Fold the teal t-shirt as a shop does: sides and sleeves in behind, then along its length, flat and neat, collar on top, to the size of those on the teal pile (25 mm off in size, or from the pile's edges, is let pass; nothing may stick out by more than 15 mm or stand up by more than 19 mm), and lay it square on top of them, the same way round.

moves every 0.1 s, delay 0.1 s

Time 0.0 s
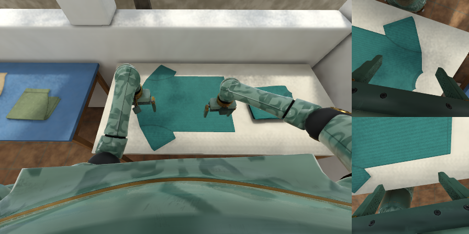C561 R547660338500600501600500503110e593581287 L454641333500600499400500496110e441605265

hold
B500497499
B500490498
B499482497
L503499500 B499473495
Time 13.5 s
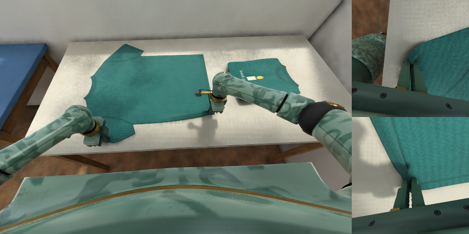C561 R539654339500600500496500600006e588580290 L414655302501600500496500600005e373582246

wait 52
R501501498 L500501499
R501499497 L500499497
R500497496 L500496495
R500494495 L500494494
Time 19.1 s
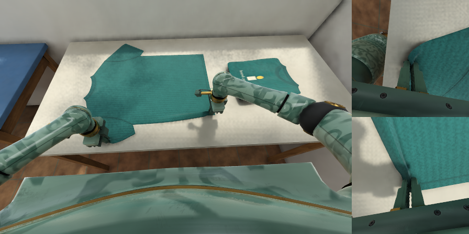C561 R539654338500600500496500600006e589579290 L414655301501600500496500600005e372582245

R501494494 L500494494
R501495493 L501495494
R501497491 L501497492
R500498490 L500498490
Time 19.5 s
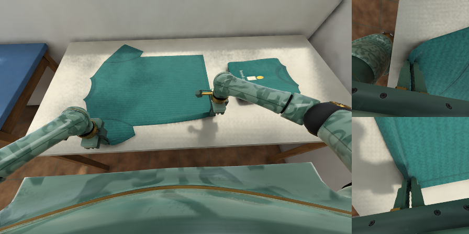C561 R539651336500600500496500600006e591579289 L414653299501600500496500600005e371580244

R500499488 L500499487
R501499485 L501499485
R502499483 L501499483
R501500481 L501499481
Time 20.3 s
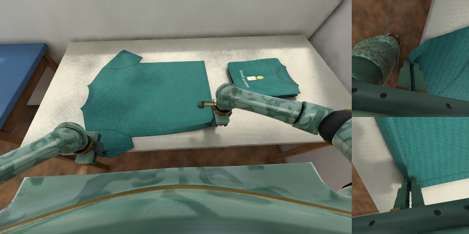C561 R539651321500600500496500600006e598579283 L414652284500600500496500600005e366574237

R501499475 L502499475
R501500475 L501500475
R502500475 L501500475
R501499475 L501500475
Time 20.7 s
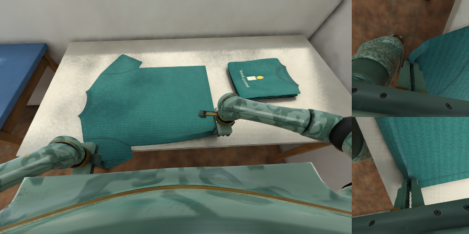C561 R540651310500600500496500600006e602579279 L415651273500600500496500600005e363569232

R501499476 L501499476
R501500477 L501499477
R501500479 L501500478
R501499480 L502500480
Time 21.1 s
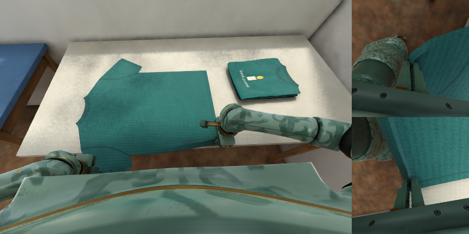C561 R540651300500600500496500600006e605579274 L415651263500600500496500600005e361564229

R501500481 L501500482
R501500484 L501500484
R501500487 L500500486
R501499489 L500499489
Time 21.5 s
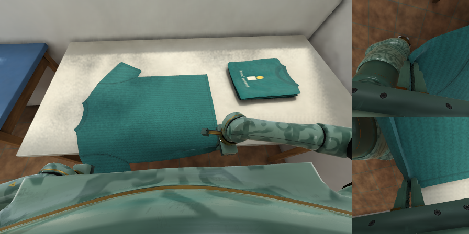C561 R540650292500600500496500600006e607579271 L415651255500600500496500600005e360561226

R501500492 L501499492
R500500495 L501500495
hold
hold
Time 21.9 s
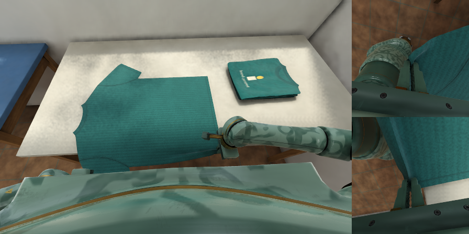C561 R540650289500600500496500600006e608579270 L416651252500600500496500600005e359560226

hold
hold
L500500499
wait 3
R500498500 L500494500498500500500
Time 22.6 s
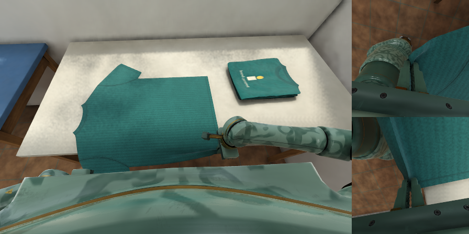C561 R540650289500600500496500600006e608579270 L416651252500600500496500600005e359560226

R500497500 L500489501496500500500
R501496500 L500486501495500500500
R500495500 L500485501494500500500
R500495500 L500485502494500499500
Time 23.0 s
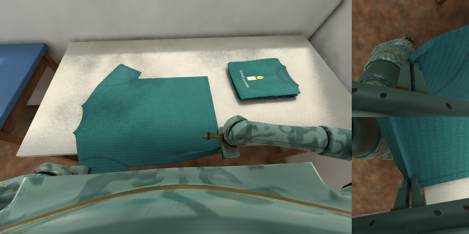C561 R541649289500600500496500600006e609578270 L416646252500600494496506600005e358558227

R500495501 L500484503495500499500
R500495502 L499482504494500500500
R500495502 L499482505493500500500
R500494502 L500482507492500500500
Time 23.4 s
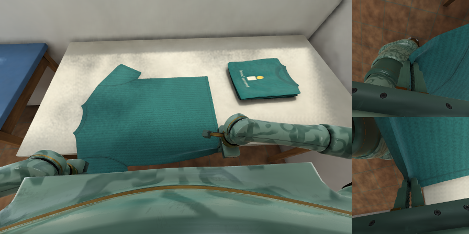C561 R540647290500600500496500600006e609578270 L416639254501599485496515599005e357555231

R500494502 L500481508492500500500
R500494503499500500500 L499480510492500499500
R500494503497500500500 L499480512493500499500
R499494504497500500500 L500481513495500500500
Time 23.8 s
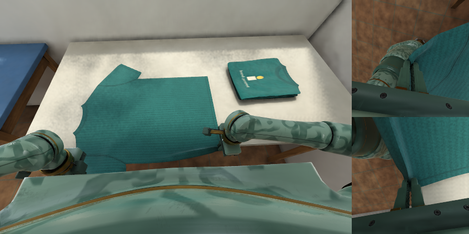C561 R541644291500600499496501600006e609577271 L415630259502596473496527596005e357555234

R499494505497500500500 L500481514496500500500
R500494505496500500500 L499482516
R500494505496500500500 L499482518
R500495506496500499500 L499483520
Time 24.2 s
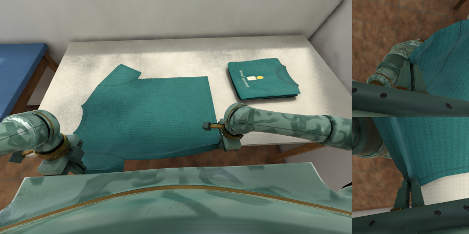C561 R540642293500600493496507600006e608575274 L415622265502595469496531595005e358556239

R500495507496500499500 L499484522
R500496507496500500500 L498485524
R500496507496500500500 L499486525e506510516
R500496508496500500500 L499488526
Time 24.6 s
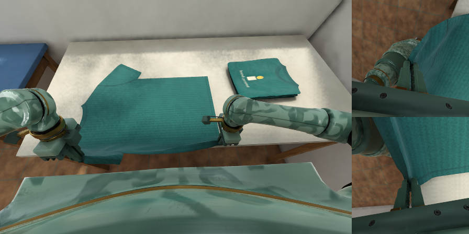C561 R540640296500599487496513599006e607574277 L415615276502595469496531595005e359558245

R499496509496500500500 L498489527
R499497508496500500500 L498491528
R500498508496500500500 L499493529
R500498509495500499500 L499495530
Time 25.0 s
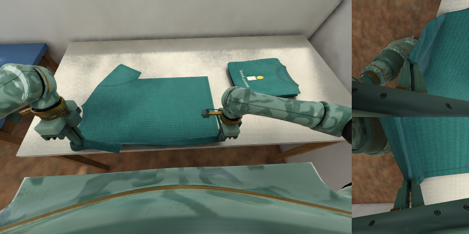C561 R540639300500598481496519598006e605573280 L414611288502595469496531595005e362561253

R500499509495500499500 L499497531
R499499509496500500500 L498499531
R499499509496500500500 L498501530
R500500509496500500500 L499503529
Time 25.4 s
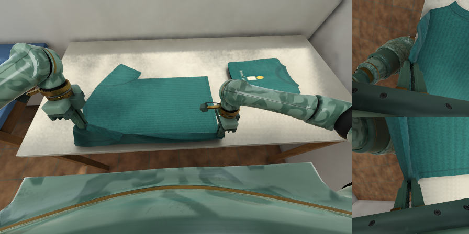C561 R540638304501596473496527596006e602572285 L414610304502595469496531595005e368564265

R500501509496500500500 L499505529
R499502508496500500500 L499507529
R500503508496500500500 L498509528
R500503508496500500500 L498511527502500501500
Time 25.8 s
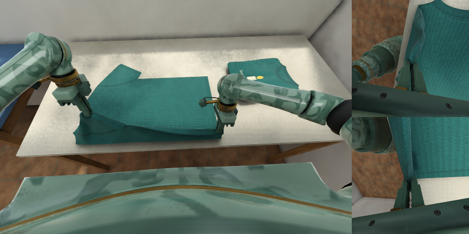C561 R540639308501594467496533594006e599573287 L413613315502595469496532595005e372566271

R500503507496500499500 L499512525e514507513
R500503506496500499500 L499514524502500500500e513504513
R499504506497500500500 L499515523502500500500
R499505506497500500500 L499516521503500500500
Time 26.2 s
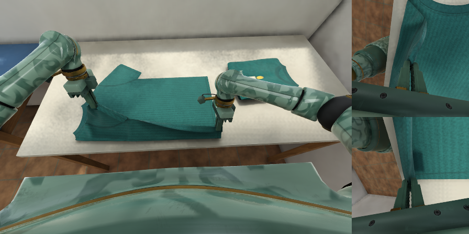C561 R540641311502592461496539592006e596573290 L413619326502595470496530595005e379568278

R500504506496500500500 L499517519
R500504505496500500500 L499519517503500500500
R500505505497500500500 L499519515
R500505504497500500500 L499519513503500501500
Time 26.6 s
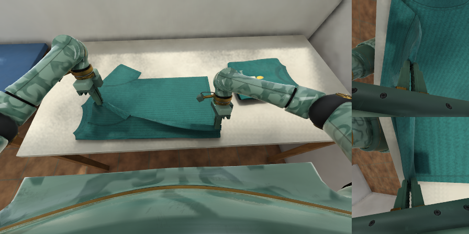C561 R539643314501590456496544590006e592574292 L413627335502596473496527596005e386573282

R500505503497500499500 L500519512503500501500
R500505503497500499500 L500519510503500500500
R500505503497500500500 L499519509503500500500
R500505502 L499519507503500501500
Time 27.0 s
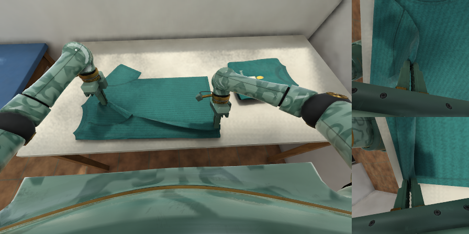C561 R539645315502587451496549587006e588575294 L412635340502597476496524597005e392577284

R500505501499500500500 L500518506504500501500
R500505501 L500517505504500500500
R500504501 L500516504503500500500
R500504500 L499515502503500500500
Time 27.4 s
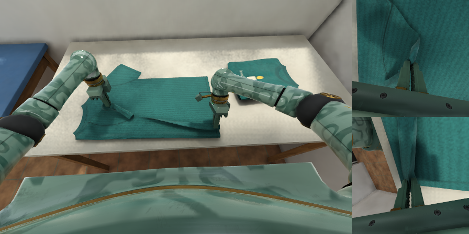C561 R539648316502587450496550586006e586576294 L412643343502598480496520598005e396580284

R500504500 L500514502504500500500
R500503500 L500513501504500500500
R500503500 L500511500503500501500
L500507500
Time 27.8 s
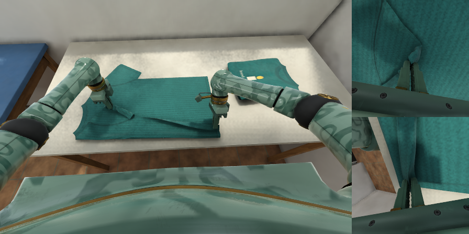C561 R539649316502587450496550587006e585577294 L412649343501599485496515599005e397583282

L500502500501500500500
hold
hold
hold
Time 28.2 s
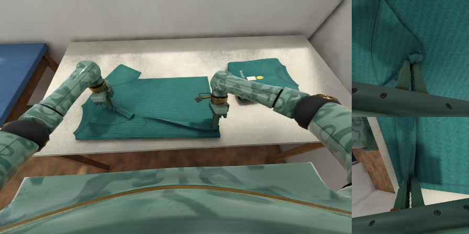C561 R539650316502587450496550587006e585578294 L412651343501599486496514599005e397584282

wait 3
R500499499502500500500 L500496498499500500500
R500499499503500500500 L501493495498500500500
R500497497503500500500 L501489491498500500500
R501496496504500500500 L500485488498500500500
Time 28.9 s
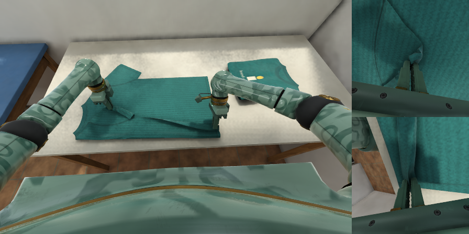C561 R539650316502588453496547588006e586577293 L412649342501599484496516599005e396583281

R501495495504500500500 L500481485498500500500e489500491
R500495495504500501500 L501479482497500500500
R500494494503500501500 L501477480497500499500
R501494493503500500500 L500476479497500499500
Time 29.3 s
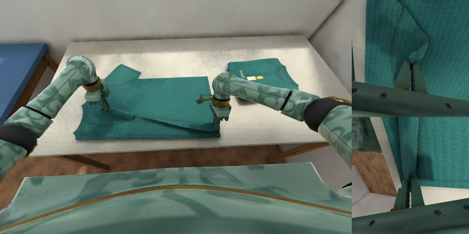C561 R539648314501591458496542591006e590577291 L412640335501598481496519598005e391583278

R500494493504500500500 L501478478497500500500
R500494493504500500500 L501479478497500500500
R501495493503500500500 L501481478497500500500
R501497494503500500500 L501485479497500499500
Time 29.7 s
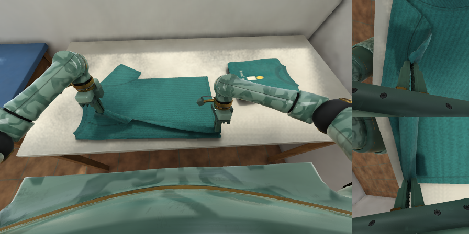C561 R540645311501593464496536593006e595575289 L413629325501598478496522597005e381577272

R500497494504500500500 L501488478
R500497493504500501500 L502489476
R501497492503500500500 L502490473499500500500
R500497492503500500500 L501491471
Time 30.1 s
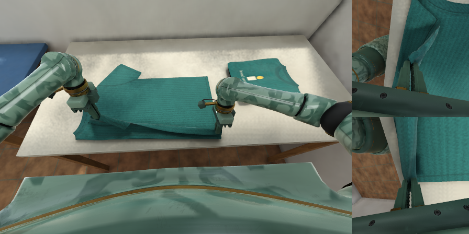C561 R540644308501595469496531595006e598575287 L413625316501597477497523597005e376574268

R500498492504500500500 L501492469
R501498492504500500500 L502492469e487492481
R501498492504500501500 L502492470e488493482
R500498493504500501500 L501493471
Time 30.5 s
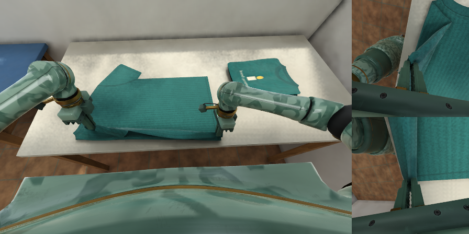C561 R540643305501597475496525597006e601574284 L414621301501597477497523597005e367569258

R500498494503500500500 L501495474
R500498495503500500500 L501496479
R501499496504500500500 L501497485
R501500498504500500500 L501497490
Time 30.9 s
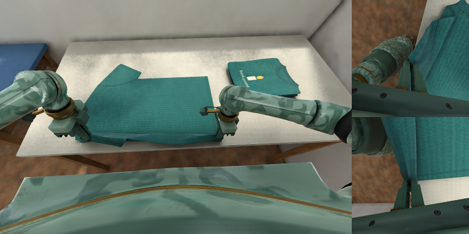C561 R540642303500598480496520598006e603574282 L414619292501597476497524597005e364565254

L500498495
hold
hold
hold
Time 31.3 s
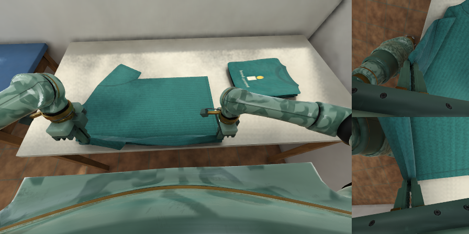C561 R540642302500598482496518598006e604574281 L414618290501597476497524597005e363564252

hold
hold
hold
hold
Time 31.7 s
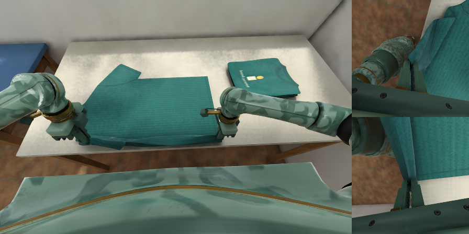C561 R540642302501598482496518598006e604574281 L414618290501597476497524597005e363564252

hold
hold
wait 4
R500500499501500500500 L500500496499500500500
R500500498502500500500 L500501492498500500500
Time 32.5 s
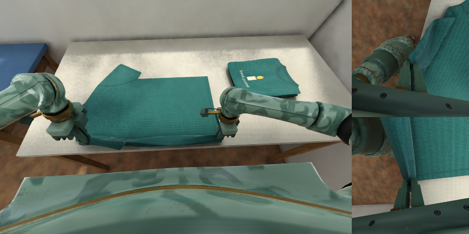C561 R540642302500598483496517598006e604574281 L414618290501597476497524597005e363564252

R500500495503500500500 L501502487498500500500
R500500493 L501502482498500500500
R501501492502500500500 L501502478497500500500
R501501492502500500500 L501503475
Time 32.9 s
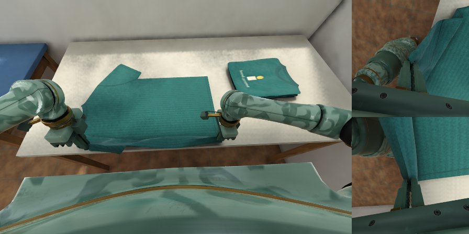C561 R540642300500599486496514599006e605574280 L414619284501596473497527596005e362563250

R500501492503500500500 L501503475498500500500
R500501491 L501503475497500500500
R501501492502500500500 L501503477497500499500
R501501493502500500500 L501502481498500499500
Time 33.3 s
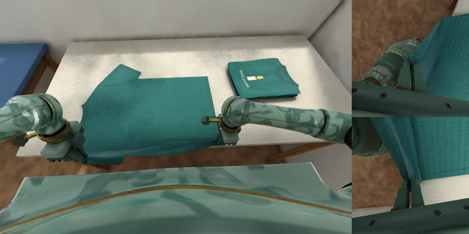C561 R540643297500599489496511599006e606575277 L415621273501595469497531595005e359559245

R500501495502500500500 L501501485498500500500
R500500497502499500500 L501501490497500500500
hold
R500500500501500500500 L500500499
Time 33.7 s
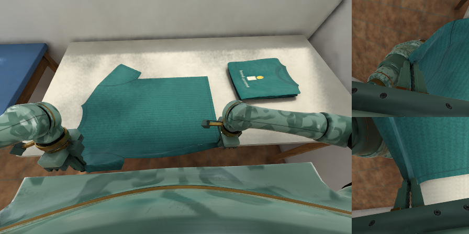C561 R540643295501600492496508600006e607575276 L415621267502594466497534594005e358557242

R500500500
hold
hold
hold
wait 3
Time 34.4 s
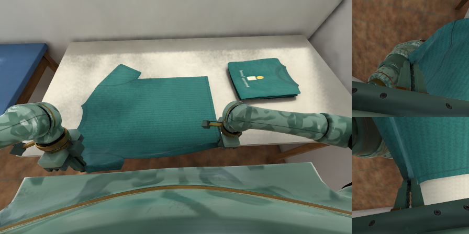C561 R540643295500600493496507600006e607575275 L415621267502594466497534594005e358557242

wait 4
R500499500498500500500 L500498502
R500499501497500500500 L500496506501500500500
R500498503497500500500 L499495512
R500497504496500500500 L499493517
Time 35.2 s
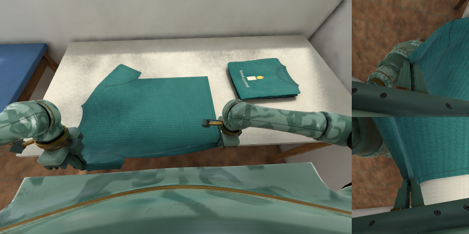C561 R540643295500599490496510599006e607575276 L415620269502594466497534594005e358557243

R500497506496500500500 L499491521501500500500e505509510
R500497507496500500500 L499490524
R500497507496500500500 L499490526
R499497508496500500500 L499490528501500501500
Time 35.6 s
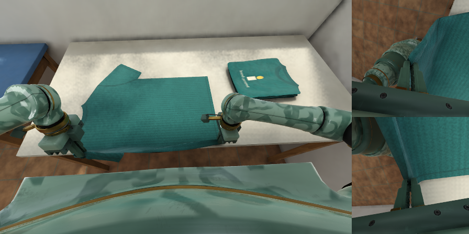C561 R540642298500599484496516599006e606574279 L415617279502594467497533594005e360560247

R499497509497500499500 L498491529
R500497509497500499500 L498492528501500500500
R500498507496500500500 L499494526
R500498507496500500500 L499496524501500500500
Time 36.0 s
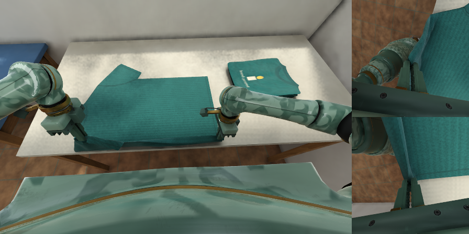C561 R540641302501597477496523597006e603573283 L414613293502595468496532595005e364563258

R500499507496500500500 L499499523502500500500
R500500506496500500500 L499503521502500500500
R499501506496500500500 L499507521
R499501506496500500500 L499509520502500501500e511513509
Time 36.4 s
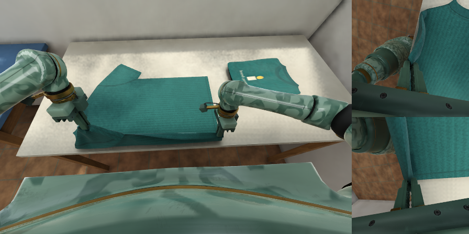C561 R540641305501596472496528596006e602573285 L414614302502595470496530595005e367564262

R500501506496500499500 L499510520
R500501506496500499500 L499512519502500500500
R500502506496500500500 L499513520503500500500
R500503506496500500500 L499514520503500500500
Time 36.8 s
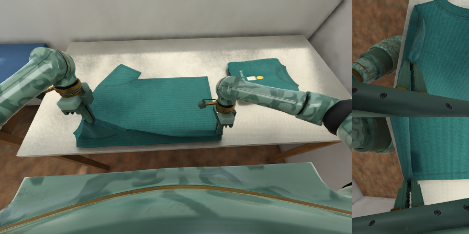C561 R540642308502594466496534594006e598573287 L413619311502596472496528596005e372570266

R500503506497500500500 L499516519503500500500
R500504506497500500500 L499518519503500500500
R500504505497500500500 L500519518503500501500
R499504505497500500500 L499519518503500501500
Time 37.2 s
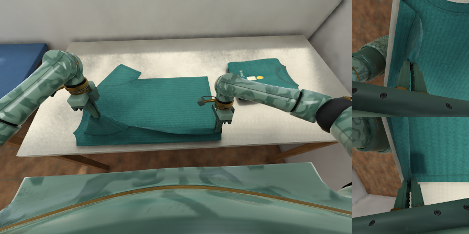C561 R540644311501592460496540592005e595574290 L413628321501597476496524597005e379577270

R500504505497500500500 L499518517503500500500
R500504504497500499500 L499517516503500500500e516515503
R500504503 L499516515
R500504504498500500500 L500515514502500501500
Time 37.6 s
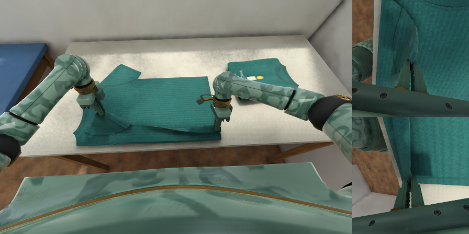C561 R540645312502590456496544590005e592575291 L413635327502598478497522598005e384581272

R500504504 L500514515503500501500
R500504504499500500500 L499514515
R500504503 L499513514502500500500
R500504503499500500500 L500513514502500500500
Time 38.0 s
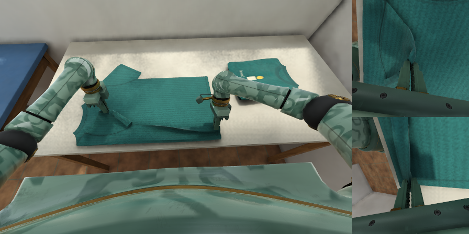C561 R540647314502589454496546589005e589576292 L412642334501598480496520598005e391585275

R500504503499500500500 L499513514502500500500
R500504503499500500500 L499513513502500500500
R500504502499500500500 L500511512502500500500
R500503502498500500500 L500509510502500501500
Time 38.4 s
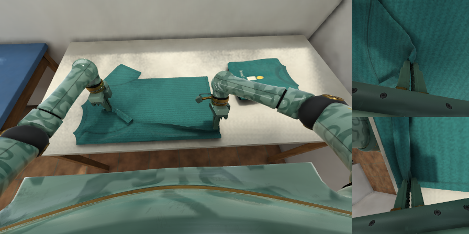C561 R540649316502588453496547588005e587577293 L412648339502598482496518598005e396586279

R499502502 L500508508502500501500
R500502502499500500500 L499507507502500500500
L499505505502500500500
R500500500499500500500 L500502503502500500500
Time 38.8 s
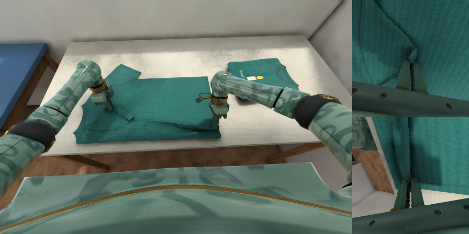C561 R540651317502587451496549587005e585577294 L412651343501599484497516599005e400586281

L500501502
hold
L500499500
hold
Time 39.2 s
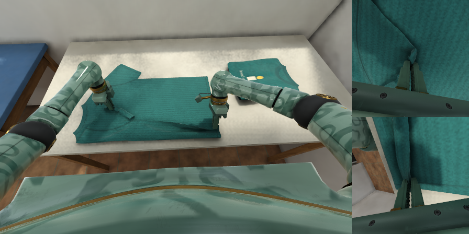C561 R540651317502587450496550587005e585577294 L412652344501599486497514599005e400586281

hold
R500500500500500500506 L500500500500500500507
R500500501502500500500 L500500501
R500499503504500500512 L500499502500500500511
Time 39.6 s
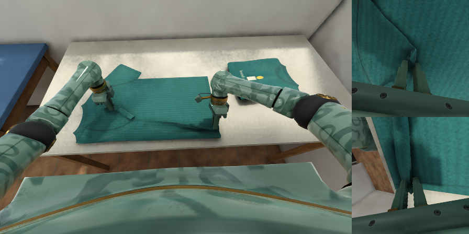C561 R539651317502587450496550587011e584577294 L412652344501599486497514599012e400586281

R500498504504500500500 L500498504
R499497505505500500508 L500499505500500500509
R500497507506500500500 L500499506
R500497507506500501508 L500499507501500500508
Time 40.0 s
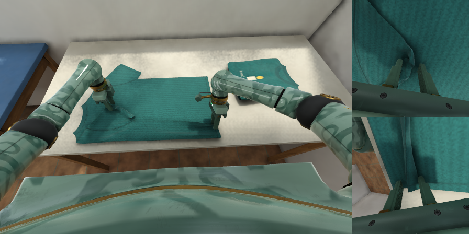C561 R539650319502590457496543590032e586577294 L412652346501599486496515599033e401585283

R499497507507500501500 L500499507
R499498505506500500500 L500499505
R500499503504500500500
L500499501
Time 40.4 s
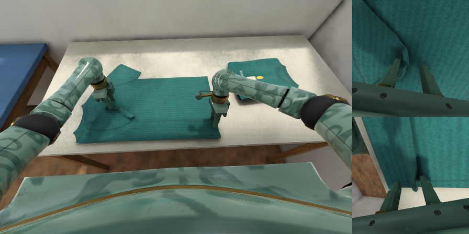C561 R539649322501594465496535594040e588576293 L412651349501599486496514599041e403583286

hold
R500499499
R500500499501500500500
R501502502506500500500e505505494 L500502500502500500500
R501505504511500501500 L501503500503500501500
